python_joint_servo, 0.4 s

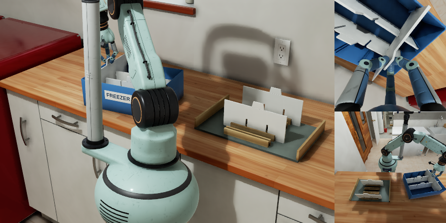R joints -61 39 68 -14 67 -36, 339 527 179, 16 -1 -99, -20 98 -5, 1, tips 0 -11 147, 5 4 145, -6 4 146. Torso joints 311. Base. Camera -988 -792 882, 71 54 -46, 60 -80 -2
arm.servo_j([-1.066, 0.674, 1.189, -0.245, 1.178, -0.624])
arm.gripper.move(0.001)
arm.move_thumb(0.000, -0.011, 0.147)
arm.move_index(0.005, 0.004, 0.145)
arm.move_middle(-0.006, 0.004, 0.146)
torso.move(0.311)
base.move(0.000, 0.000, 0.000)

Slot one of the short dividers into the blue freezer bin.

arm.servo_j([-1.064, 0.704, 1.260, -0.257, 1.077, -0.600])
arm.gripper.move(0.008)
arm.move_thumb(0.000, 0.006, 0.137)
arm.move_index(-0.012, -0.008, 0.132)
arm.move_middle(0.012, -0.008, 0.132)
